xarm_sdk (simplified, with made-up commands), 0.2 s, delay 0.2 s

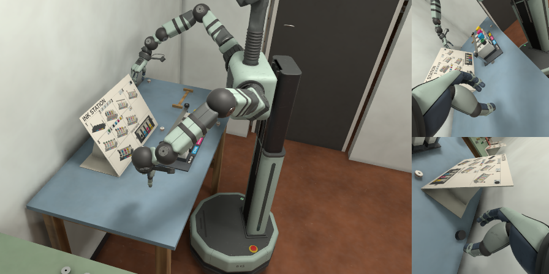R 546 -328 997, 10 -8 -99, 62 79 0, 53, tips 12 7 104, 20 72 106, 6 72 105, -8 34 55. L 453 428 1012, 0 0 -100, 0 100 0, 39, tips 13 -14 105, 20 -65 105, 5 -65 105, -8 -34 56. Base. Camera 395 1328 1864, -11 -80 -59, -99 8 7
right.set_servo_cartesian([545.5, -328.1, 997.2, -179.9, 7.1, 142.0])
right.set_gripper_position(554)
right.move_thumb(12.3, 6.9, 104.4)
right.move_index(19.9, 71.7, 105.5)
right.move_middle(5.5, 72.3, 105.1)
right.move_ring(-8.5, 33.8, 55.5)
left.set_servo_cartesian([453.1, 428.4, 1011.6, 179.9, 0.2, 179.8])
left.set_gripper_position(407)
left.move_thumb(13.2, -13.8, 104.7)
left.move_index(19.7, -65.0, 105.3)
left.move_middle(5.3, -65.0, 105.1)
left.move_ring(-8.2, -33.6, 55.6)
base.move(0.0, 0.0, 0.0)

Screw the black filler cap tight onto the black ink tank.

right.set_servo_cartesian([597.0, -344.1, 947.0, -179.9, 7.1, 142.0])
right.set_gripper_position(555)
right.move_thumb(12.4, 6.6, 104.4)
right.move_index(20.4, 72.4, 105.5)
right.move_middle(5.5, 72.4, 105.2)
right.move_ring(-8.5, 33.9, 55.1)
left.set_servo_cartesian([454.0, 428.2, 1011.2, 180.0, 0.1, 179.8])
left.set_gripper_position(403)
left.move_thumb(13.4, -13.7, 104.6)
left.move_index(19.7, -65.5, 105.3)
left.move_middle(5.1, -65.1, 105.2)
left.move_ring(-8.2, -33.6, 55.7)
base.move(0.1, 0.0, 0.0)
